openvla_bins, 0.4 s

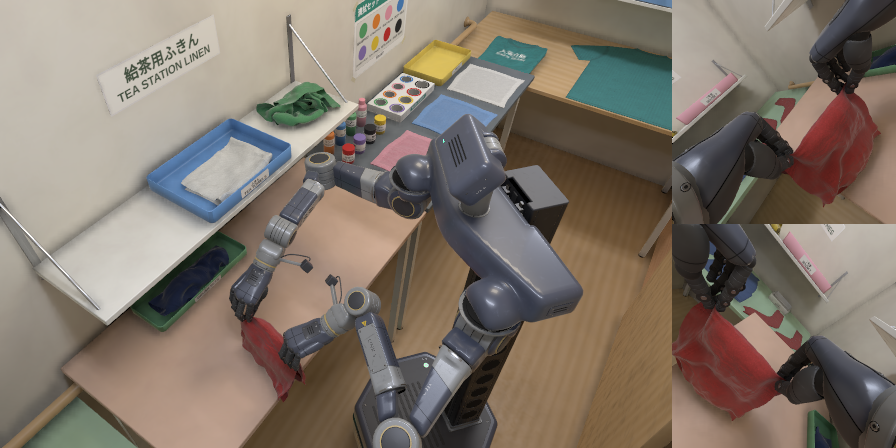R -222 238 1337, -22 79 58, -44 44 -78, 0, tips 13 38 125, 18 51 126, 4 53 126, -13 47 122, -28 49 110. L -109 319 1261, -31 71 63, 88 -3 47, 0, tips 14 -39 124, 20 -52 126, 4 -51 126, -12 -47 122, -28 -49 109. Base. Camera 1279, 0 -69 -72

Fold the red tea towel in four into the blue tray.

151 114 121 104 145 153 0 128 128 128 128 128 128 128 128 128 128 128 128 128 128 128 136 123 112 119 135 155 1 128 128 128 128 128 128 128 128 128 128 128 128 128 128 128 128 128 128
